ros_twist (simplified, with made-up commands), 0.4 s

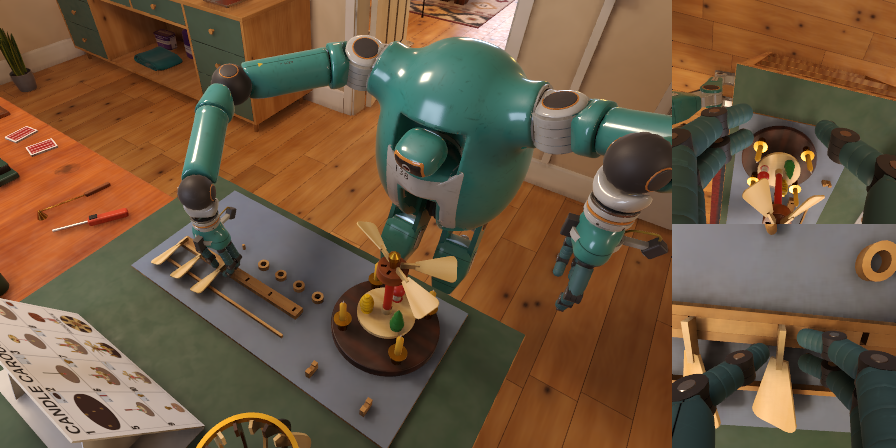R 538 -301 40, -4 1 -100, -15 99 2, 22, tips 0 -21 145, 12 18 146, -12 19 147. L 392 365 306, 0 0 -100, 99 17 0, 50, tips 0 34 145, 12 -33 147, -12 -33 147. Base. Camera 946 321 850, -59 -41 -69, -58 81 0

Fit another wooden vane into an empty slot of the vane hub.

right_twist: {linear: {x: 0.000, y: 0.000, z: 0.000}, angular: {x: 0.00, y: 0.00, z: 0.00}}
right_gripper: {position: 0.009}
right_thumb: {thumb_x: 0.000, thumb_y: 0.018, thumb_z: 0.000}
right_index: {index_x: 0.000, index_y: -0.015, index_z: 0.000}
right_middle: {middle_x: 0.000, middle_y: -0.019, middle_z: 0.000}
left_twist: {linear: {x: 0.000, y: 0.000, z: 0.000}, angular: {x: 0.00, y: 0.00, z: 0.00}}
left_gripper: {position: 0.050}
left_thumb: {thumb_x: 0.000, thumb_y: 0.000, thumb_z: 0.000}
left_index: {index_x: 0.000, index_y: 0.000, index_z: 0.000}
left_middle: {middle_x: 0.000, middle_y: 0.000, middle_z: 0.000}
cmd_vel: {linear: {x: 0.000, y: 0.000}, angular: {z: 0.000}}
